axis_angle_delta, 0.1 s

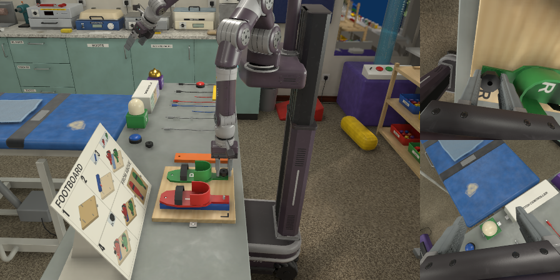R 624 -59 1193, 59 -22 -78, -35 -94 0, 91. L 183 411 844, 0 1 -100, 100 8 0, 33. Base. Camera 135 1468 1571, 8 -87 -49, -100 -10 0

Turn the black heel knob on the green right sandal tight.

right position: 0.0 0.0 0.0
left position: 0.1 0.1 0.0; rotation: -0.01 0.00 1.00 9.6; gripper: 4.8
base: 0.0 0.0 0.0
